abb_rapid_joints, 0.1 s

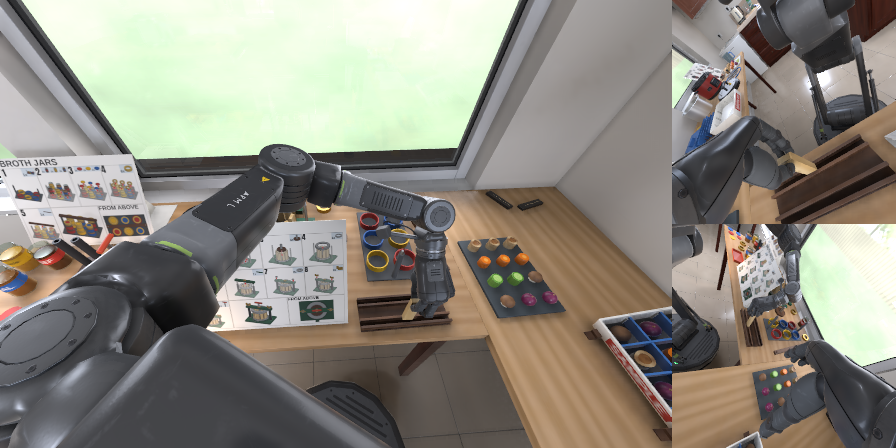R joints -46 118 44 75 145 -81 -79, 448 -400 385, 0 0 -100, 17 99 0, 96, tips 15 -12 123, 21 106 124, 4 106 125, -13 107 122, -28 104 102. L joints 81 13 -103 78 122 -71 -93, 366 -25 132, 0 0 -100, 85 53 0, 7, tips 15 -35 124, 24 -56 126, 7 -57 125, -9 -40 60, -21 -40 54. Torso joints 375. Base. Head 27 48. Camera 64 33 685, 59 31 -75, 46 -89 0
T_ROB_R: MoveAbsJ [-46.5,117.5,44.2,74.7,145.5,-81.0,-79.0], vmax, fine, tool0;
T_ROB_R: g_MoveTo 96.0;
T_ROB_R: Set_thumb [15.0,-12.0,123.1];
T_ROB_R: Set_index [21.1,105.6,124.2];
T_ROB_R: Set_middle [4.0,106.3,125.3];
T_ROB_R: Set_ring [-12.5,106.7,121.6];
T_ROB_R: Set_little [-28.1,104.4,102.2];
T_ROB_L: MoveAbsJ [80.6,13.0,-103.2,78.1,122.4,-71.1,-93.2], vmax, fine, tool0;
T_ROB_L: g_MoveTo 7.2;
T_ROB_L: Set_thumb [15.2,-34.7,124.3];
T_ROB_L: Set_index [23.9,-56.4,125.8];
T_ROB_L: Set_middle [7.0,-57.5,125.1];
T_ROB_L: Set_ring [-9.5,-40.3,59.6];
T_ROB_L: Set_little [-21.1,-40.1,54.1];
Set_torso [374.7];
Set_base [0.0,0.0,0.0];
Set_head [27.2,48.1];

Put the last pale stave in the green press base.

T_ROB_R: MoveAbsJ [-46.5,117.4,44.2,74.7,145.4,-81.0,-79.0], vmax, fine, tool0;
T_ROB_L: MoveAbsJ [85.5,14.2,-100.8,81.7,125.0,-74.5,-90.3], vmax, fine, tool0;
T_ROB_L: g_MoveTo 0.0;
T_ROB_L: Set_thumb [17.0,-50.9,118.8];
T_ROB_L: Set_index [22.7,-48.3,123.1];
T_ROB_L: Set_middle [6.3,-51.4,122.4];
T_ROB_L: Set_ring [-9.5,-40.3,57.5];
T_ROB_L: Set_little [-21.1,-40.9,52.7];
Set_base [0.1,-0.2,0.0];
